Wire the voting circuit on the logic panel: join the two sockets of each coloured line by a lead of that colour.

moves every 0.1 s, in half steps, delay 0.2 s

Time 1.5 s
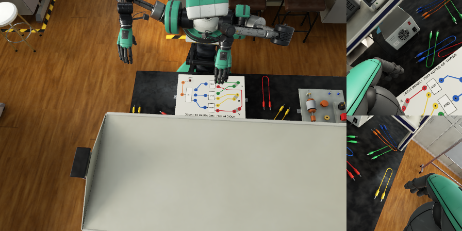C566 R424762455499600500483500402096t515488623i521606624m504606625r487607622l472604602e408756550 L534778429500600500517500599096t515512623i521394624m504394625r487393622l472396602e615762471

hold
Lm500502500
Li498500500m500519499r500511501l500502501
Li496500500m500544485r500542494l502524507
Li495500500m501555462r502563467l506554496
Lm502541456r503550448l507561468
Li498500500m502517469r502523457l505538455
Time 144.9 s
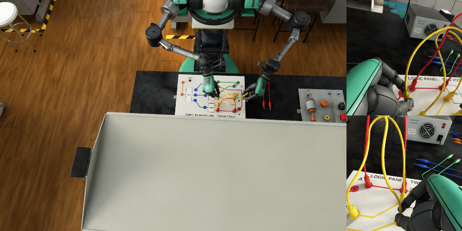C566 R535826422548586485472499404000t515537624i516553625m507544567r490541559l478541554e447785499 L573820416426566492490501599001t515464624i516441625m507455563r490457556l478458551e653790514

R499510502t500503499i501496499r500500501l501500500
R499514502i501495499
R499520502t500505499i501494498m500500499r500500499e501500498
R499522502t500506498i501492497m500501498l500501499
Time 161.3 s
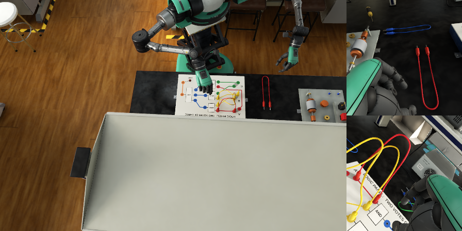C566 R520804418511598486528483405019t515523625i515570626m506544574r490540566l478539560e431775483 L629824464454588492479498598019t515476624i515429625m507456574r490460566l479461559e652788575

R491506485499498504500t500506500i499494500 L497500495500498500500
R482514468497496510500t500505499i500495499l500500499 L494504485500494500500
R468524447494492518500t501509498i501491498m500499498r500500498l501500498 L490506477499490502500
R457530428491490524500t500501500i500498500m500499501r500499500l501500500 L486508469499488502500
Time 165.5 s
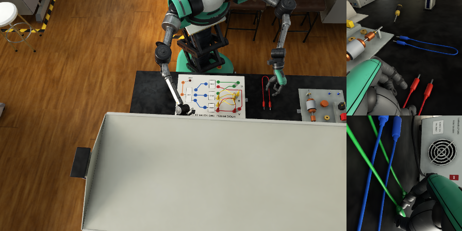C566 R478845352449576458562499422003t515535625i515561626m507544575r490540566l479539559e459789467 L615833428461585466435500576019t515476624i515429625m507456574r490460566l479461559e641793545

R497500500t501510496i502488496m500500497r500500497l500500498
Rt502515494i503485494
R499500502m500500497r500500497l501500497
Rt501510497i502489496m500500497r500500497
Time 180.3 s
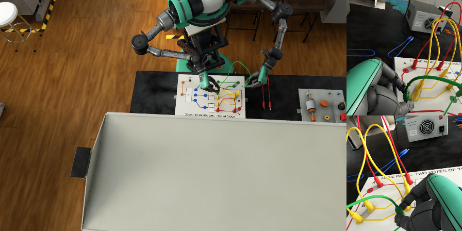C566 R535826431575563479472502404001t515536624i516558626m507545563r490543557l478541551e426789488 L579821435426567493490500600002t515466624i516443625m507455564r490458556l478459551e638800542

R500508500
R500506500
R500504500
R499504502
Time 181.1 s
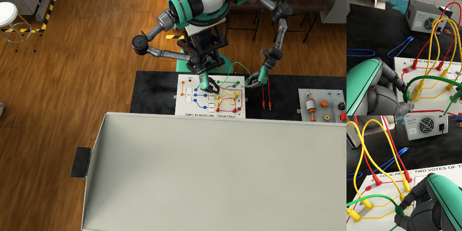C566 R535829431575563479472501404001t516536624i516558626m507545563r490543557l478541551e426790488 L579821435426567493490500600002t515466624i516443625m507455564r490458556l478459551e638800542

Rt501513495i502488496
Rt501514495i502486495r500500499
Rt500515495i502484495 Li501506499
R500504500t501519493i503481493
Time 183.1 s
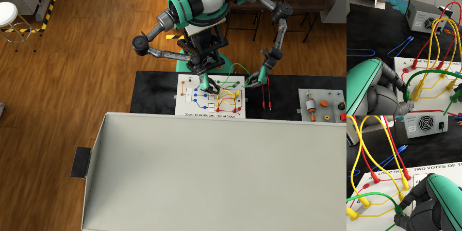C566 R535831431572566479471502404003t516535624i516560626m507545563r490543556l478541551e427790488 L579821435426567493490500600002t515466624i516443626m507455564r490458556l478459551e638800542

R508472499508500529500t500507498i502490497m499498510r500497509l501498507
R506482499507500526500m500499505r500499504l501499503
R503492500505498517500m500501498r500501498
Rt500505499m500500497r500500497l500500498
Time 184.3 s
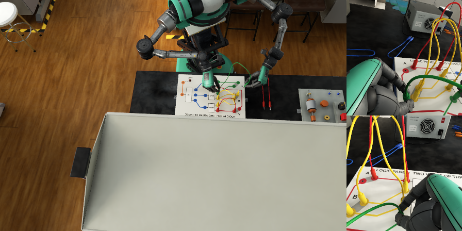C566 R536826430555582484472501404000t515537624i517555625m506544567r490542560l478541555e434789480 L579821435426567493490500600002t515466624i516443625m507455564r490458556l478459551e638800542

R499522502t500507498i501493498m500501498r500501498l500500498e501498498
R499526502i501494498 Le503494500
R499530502
R499534502t499507498m500500501l501500500
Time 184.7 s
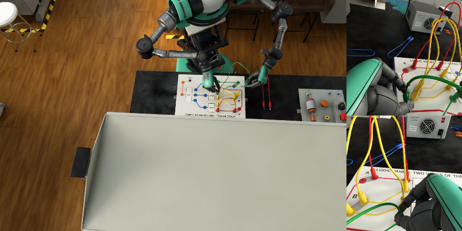C566 R536827431556581484472500404000t516537624i517554625m506544566r490542558l478541553e434789481 L579821435426567493490500600002t515466624i516443625m507455564r490458556l478459551e637800542

R499538502r500499501l501500501
R502534501m500499501
R500536503
hold
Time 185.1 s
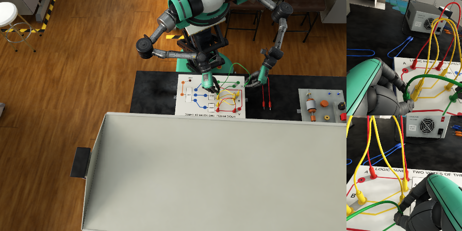C566 R536829430556581483472500404000t517537624i517554625m506545566r490542559l479541553e433789481 L579821435426567493490500600002t515466624i516443625m507455564r490458556l478459551e638800542

R503534502
hold
R503530502
R502514501
R503500500m500500501r500500501l500500501
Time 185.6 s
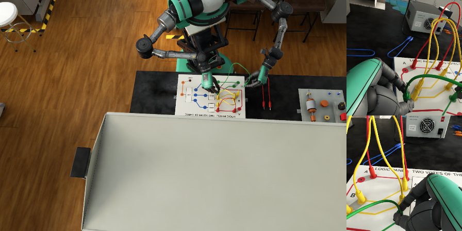C566 R536829430556581483472499404000t519537624i517555625m506544567r490542559l479541553e433790481 L579821435426567493490500600002t515466624i516443625m507455564r490458556l478459551e638800542

R503498500t497503499i500497499m500500502r500500502
Rt498496500i499505500m500500505l500500502
Rt499492500i499510500m500500505r500500502l501498504
Rt499491500i499510500m500500505r500500502
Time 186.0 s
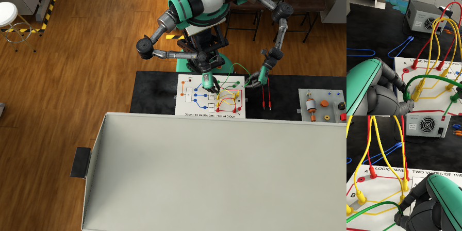C566 R536828430555582484472501404000t516536624i516555625m506544568r490542560l478540554e434789481 L579821435426567493490500600002t515466624i516443625m507455564r490458556l478459551e638800542

R500500500m500500502r500500502l501499503
Rt499498500m500500502r500500502
Rr500500502l500500501
R497498500l500500501 L499500502
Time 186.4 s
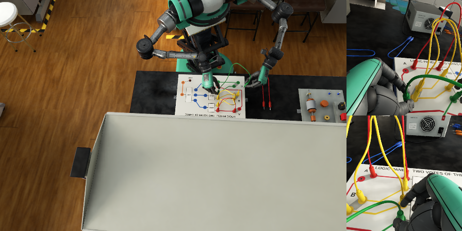C566 R536829430555582485472501404012t515528624i515566625m506544574r490541563l479539559e434789481 L579821435426567493490500600002t515466624i516443625m507455564r490458556l478459551e638800542

R485490503r500499501 L496498505500498497500
R471480505r500499501 L491496508501496493500
R461476487500496497500 L483492515503492487500
R458480462501488496500r500500501 L477488520505488481500
R458490424501478493500r500500501 L471486523506486477500
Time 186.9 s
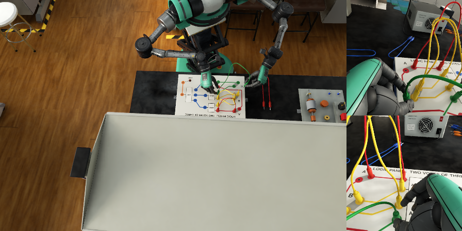C566 R533827431555582485471501404012t515528624i515566625m506544575r490541565l479539559e431788483 L579821435427568492489500599002t515466624i516443625m507455564r490458556l478459551e639799543

R462496399500470490500 L471486523506484477500t500491497i501508497
R469500407501464488500 L471488523506484477500t501489497i502510497m500500499
R478496434501458486500 L471488521506484477500t501488496i502512496
R489492481500456484500 L469498516503488480500t501487495i502514495
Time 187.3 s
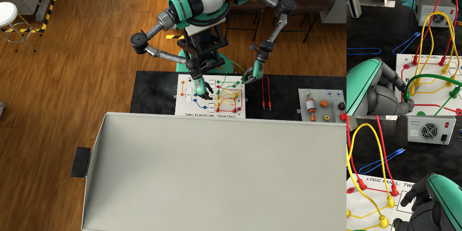C566 R525824418561579493486503401012t515528624i515566625m506544575r490540566l479539560e426786488 L574818440439579487479499598002t515466624i516443625m507455564r490458556l478459551e640792543

R500490523498456483500 L470512509503492487500t501489497i502512496
R509490550498458483500 L475528503503496492500t501494498i501507498
R514490557500458484500 L478532498
R513492551500466487500 L485530496e492506491
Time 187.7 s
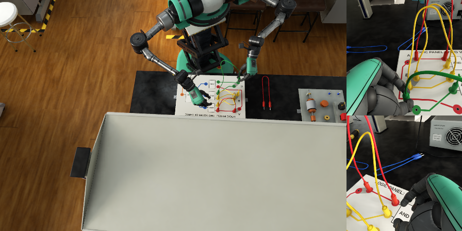C566 R523822413567573513517503401012t515528624i515566625m506544575r490540566l479539560e425786489 L568818443452586484469500595001t515465624i516443625m507455563r490458556l478459551e638788539

R510494539502476491500 L487522497
R505496522501486496500 L494510498
hold
R502500501
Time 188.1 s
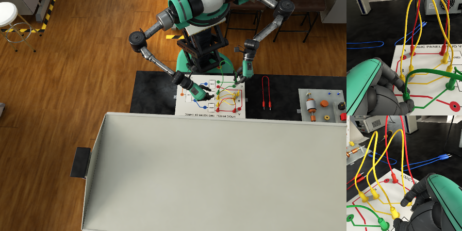C566 R525820423569567529539500408012t515528624i515566625m506544575r490540566l479539560e423786491 L564824442453587485469500595002t515466624i516443625m507455563r490458556l478459551e636789537

hold
hold
hold
R499500502
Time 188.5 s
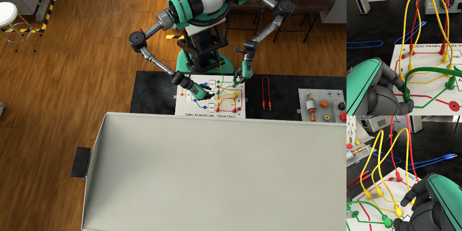C566 R525820424568566531542500409012t515528624i515566625m506544575r490540566l479539560e423786491 L564825442453587485469500595002t515466624i516443625m507455563r490458556l478459551e635789536

R499502502
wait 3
L500500500498498499500
L500504500497498498500
L497508500495500496500
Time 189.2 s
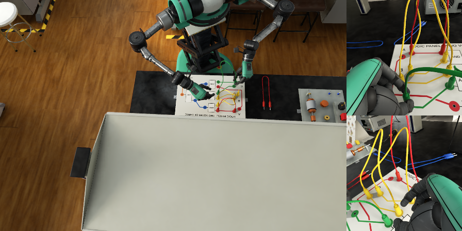C566 R525821424568566531542500409012t515528624i515566625m506544575r490540566l479539560e423786491 L564825442453587485469500595002t515466624i516443625m507455563r490458556l478459551e636789536

L497508500495500496500
L497506500
L500506500
L500506500
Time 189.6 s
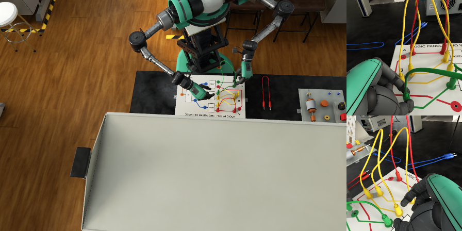C566 R525821424568566531542500409012t515528624i515566625m506544575r490540566l479539560e423786491 L564826442455588482468503595002t515466624i516443625m507455563r490458556l478459551e635790536

L500506500
L499506502
L500506500
L500506500
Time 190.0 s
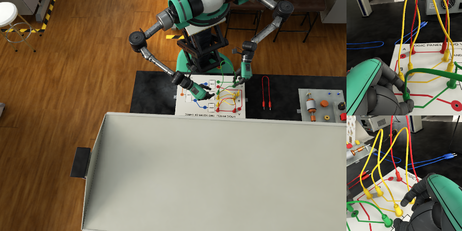C566 R525821424568566531542500409012t515528624i515566625m506544575r490540566l479539560e423786491 L564828442455588482468503595002t515466624i516443625m507455563r490458556l478459551e635791536

L500506500
L500506503
L502506501
L500506500t500493498i501508497
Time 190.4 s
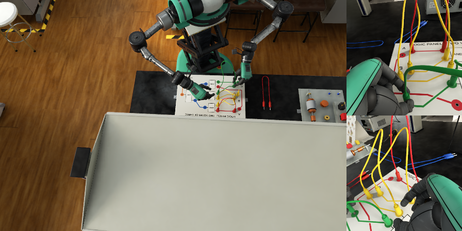C566 R525821424568566531542500409012t515528624i515566625m506544575r490540566l479539560e423786491 L564829442455588482468503595002t515466624i516443625m507455563r490458556l478459551e635792536

Lt500491498i501509497
Lt500489497i502511496
Lt500487496i502512495
Lt501486495i503514494
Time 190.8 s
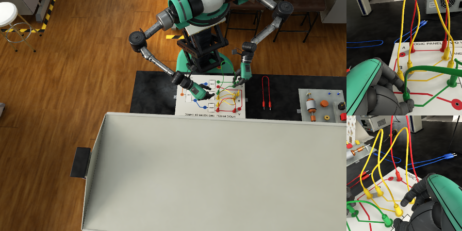C566 R525821424568566531542500409012t515528624i515566625m506544575r490540566l479539560e423786491 L564829442455588482468503595001t516466624i516444625m507455563r490458556l478459551e635792537

L502504501t501483494i503516493
L500506500
L500508500i502517493
L500510500
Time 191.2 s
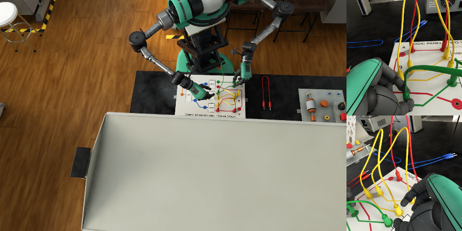C566 R525821424568566531542500409012t515528624i515566625m506544575r490540566l479539560e423786491 L564829442455588482468503595000t516465624i517444625m507455563r490458556l478459551e635792537

L503510500
L502508501
L500508500
L500510500
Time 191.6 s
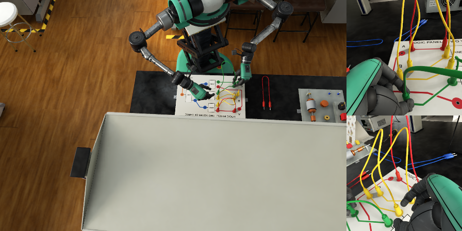C566 R525821424568566531542500409012t515528624i515566625m506544575r490540566l479539560e423786491 L564831442455588482468503595000t516465624i516444625m507455563r490458556l478459551e635793537

L500510500501500498500
hold
hold
L502504501t500492497i501508497
L500498500t499500500i500501500
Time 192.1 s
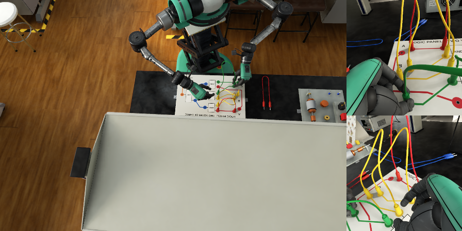C566 R525820424568566531542500409012t515528624i515566625m506544575r490540566l479539560e423786491 L564831442456588482468504595000t516465624i516444625m507455563r490458556l478459551e635793537

L500496500t500501500i500499500
L500492500t500501500i500499500
L502482501t501501500i500498500
L503474502t500499500i500501500m499502511r500502510l500502508
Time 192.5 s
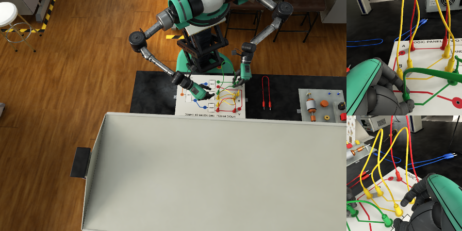C566 R525821424568566531542500409012t515528624i515566625m506544575r490540566l479539560e423786491 L564831442456588482468503595003t515467624i516443625m507455563r490458556l478459551e635793536

L502476504t500494499i501506499m499502510r500502508l501502507
L500484503i501507498m500500504r500501504l500501503
Lt500494499i501506498m500500497r500500497l501499498
hold
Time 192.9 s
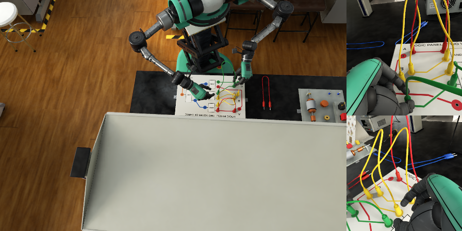C566 R525820424568566531542500409012t515528624i515566625m506544575r490540566l479539560e423786491 L564827442456588482468503595001t516466624i516443625m506457571r490460563l479461557e635791537

Lt500498500i500501500m500500497r500500497l500499498
L502500501r500499498
L502502501t500498499i500502499
L500504500t500497499i500503499e502496501
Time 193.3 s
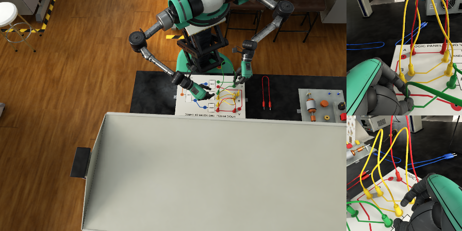C566 R525821424568566531542500409012t515528624i515566625m506544575r490540566l479539560e423786491 L564826442456588482468503595000t515463624i517446624m506457568r490460560l479460555e636791537

L500508500e500496500
L502512501
L502518501t500496499i500504499
L500520500t500495499i501505499m500499499r500499499l501500499
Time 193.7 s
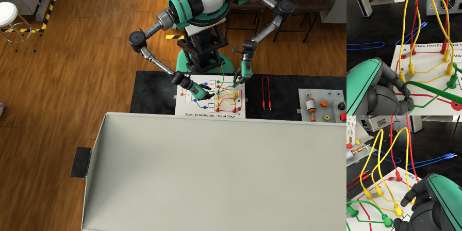C566 R525820424568566531542500409012t515528624i515566625m506544575r490540566l479539560e423786491 L564826442456588482468504595000t515463623i516446624m506456567r490459559l478459554e636790537

L502522501t500493498i501506498m500499498r500499498l500499498
L502526501t500492498i501507498m500500497
L502528501t499491497i501508497m500500497r499499498l500499498
L502532501t499494498i501505498
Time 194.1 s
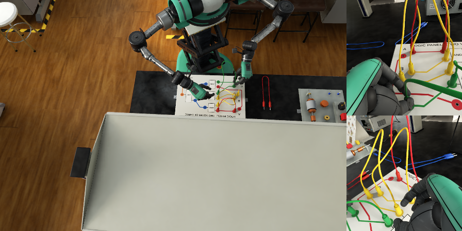C566 R525820425568566531542500409012t515528624i515566625m506544575r490540566l479539560e423786491 L564828442456588481468504595000t517463624i517447625m506455566r490458558l478459553e636791537

L503532502t499493498i501507498m500499500
L503534502t498495499i500504499m500500502r500500501l501501501
L503534502
Lt498495499i500505498m500501502r500501502l501501502
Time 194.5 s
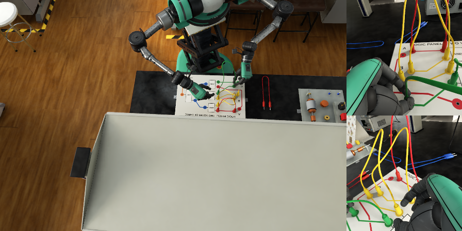C566 R525820425568566531542499409012t515528624i515566625m506544575r490540566l479539560e423786491 L564829442455587481468505595000t518463623i517447625m506455563r490457556l478458551e636792537

hold
hold
L502516501
L500502500m500500501r500500501
L500500500t498499499i500502499m500500502r500500502l501500502
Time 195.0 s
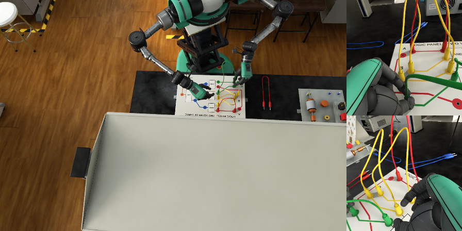C566 R525820425568566531542499409012t515528624i515566625m506544575r490540566l479539560e423786491 L564829442455587480469505595000t518463624i517446625m506456566r490458559l479459553e636792537

L500500500t498505500i499494500m500500505r500502503l501502503
Lt498509501i499489501r500502504l501502503
Lt498509501i499489501m500499504r500500502l501502503
Lm500500502r500500502l500500502
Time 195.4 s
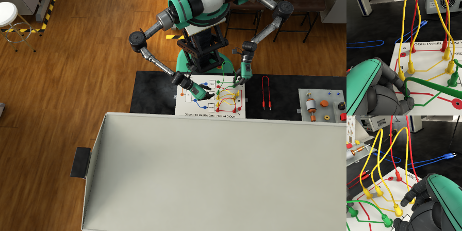C566 R525821424568566531542500409012t515528624i515566625m506544575r490540566l479539560e423786491 L564829442456588482468503595000t517464624i516445624m507456568r490459561l479460555e635792537

Lm500500502r500500502
Lr500500502l500500501
L502498501m500500501r500500502l500500501
R501500498 L513490506m500501501
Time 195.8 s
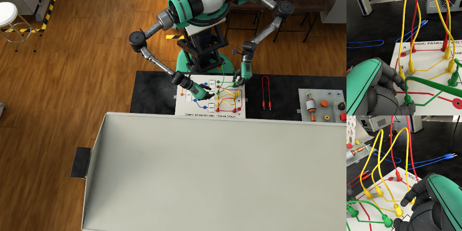C566 R525820424568566531542500409012t515528624i515566625m506544575r490540566l479539560e423786491 L564829442456588482468503595012t515472625i515434625m507456573r490460564l479461558e635792537

R502498497 L529480512
R504496495497500500500 L544474519501500498500e526480531
R504496495 L559476526502500497500e530476536
R504496495497500500500 L577478535505498491500e538476553
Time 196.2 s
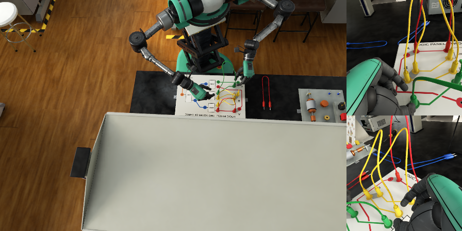C566 R525820424568566531542500409012t515528624i515566625m506544575r490540566l479539560e423786491 L568826444456588482468503595012t515473625i515434625m507457574r490460566l479461559e637791539

R503496492499502502500t501496500i500503500 L595484541507496488500t500502500i500498500e539480561
R505494491496502502500t501495500i500504500 L607482546508496486500t500504500i500496500e536478567
R503496492 L614484549511496486500e534480570
R506494492498500503500t500498500 L616482550511496486500e528480571
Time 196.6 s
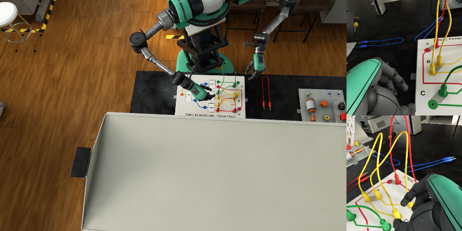C566 R526819422568567529541498409015t515526624i515568625m506544575r490540566l479539560e424786490 L585822451463591484466502594014t515473625i515433625m507457574r490460566l479461559e645786549

R508492493498500503500 L616482550510496485500e522482569
R511490496498502503500 L616484550510496485500e518484568
R513490500499502504500 L614484549510496485500
R517488501499502504500 L616484550511496483500
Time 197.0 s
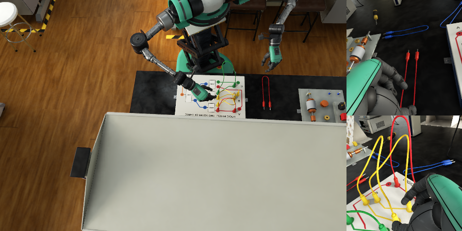C566 R528818420567569528541497409019t515523624i515570625m506544575r490540566l479539560e425786489 L610819462473596490464500593018t515476625i515430625m507457574r490460566l479461559e651782564

R517490501500504503500 L616482550511496483500
R517490501 L616484550510496485500
R517492501502504501500 L614484549510496485500
R517492501500502503500 L614484549510494485500
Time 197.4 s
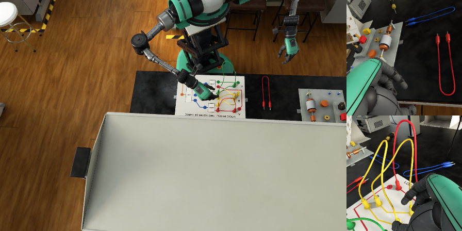C566 R531816420566571526539498408019t515523624i515570625m506544575r490540566l479539560e427786487 L635816473485599496461497592018t515477625i515430625m507457574r490460566l479461559e653780578

R519494502499502504500 L614484549510494485500e499490540
R518494504499502504500 L616484550511496483500
R515496504499500504500 L616484550511496483500
R512498504499500504500 L614484549511496483500
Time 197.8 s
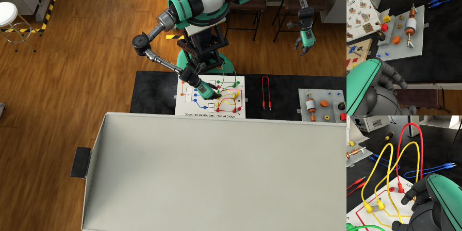C566 R535815421565572525537499407019t515523624i515570625m506544575r490540566l479539560e429786485 L659812484495600503457496590018t515477625i515430625m507457574r490460566l479461559e653779587

R513498503499500504500 L615484548508494483500
R512498504499500504500 L614484549508494483500
R510498503e505490494 L613486551508496483500
R508498503500500503500e505492494 L602486545510496485500e499492502
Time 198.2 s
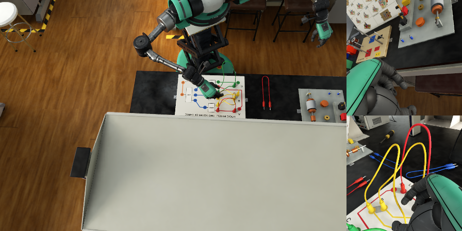C566 R537814421562574525537499407019t515523624i515570625m506544575r490540566l479539560e431786483 L684809495507599510453495588018t515477625i515430625m507457574r490460566l479461559e653779591

R506496502500500503500 L587488538508496486500
R506498502 L563488527506498489500
R506498502499500502500 L544494519503498492500
L523496510
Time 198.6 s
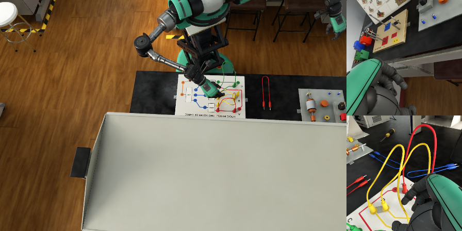C566 R539814422561575525537500407019t515523624i515570625m506544575r490540566l479539560e432785482 L705806504516597516450494586018t515477625i515430625m507457574r490460566l479461559e653777592

L508498503
hold
hold
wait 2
B500500498
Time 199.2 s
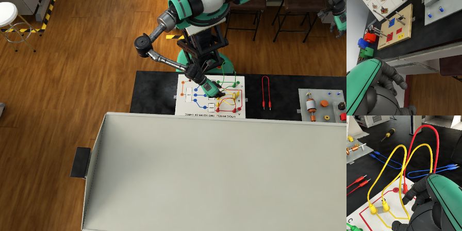C566 R540814422560576524537500407019t515523624i515570625m506544575r490540566l479539560e432785481 L709806506518597517449494586018t515477625i515430625m507457574r490460566l479461559e653777591

B501500490
B502500478
B503500466
B504499455
B505499445
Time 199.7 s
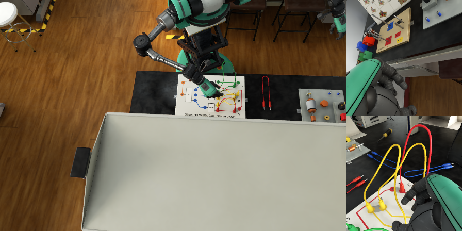C566 R535814421561576523535500406019t515523624i515570625m506544575r490540566l479539560e430785484 L707806500518597517452494588018t515477625i515430625m507457574r490460566l479461559e654777587

B506499437
B507499430
B507499425
B507499421
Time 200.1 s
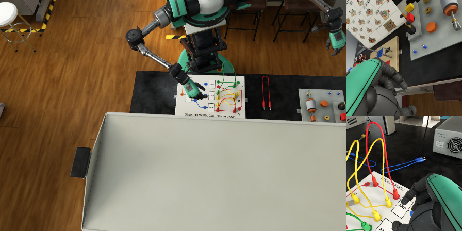C566 R512814419564576513520500402019t515523624i515570625m506544575r490540566l479539560e417785497 L693806471521597514466494594018t515477625i515430625m507457574r490460566l479461559e654777565

B507498419
B508498419
B507498421
B507499425
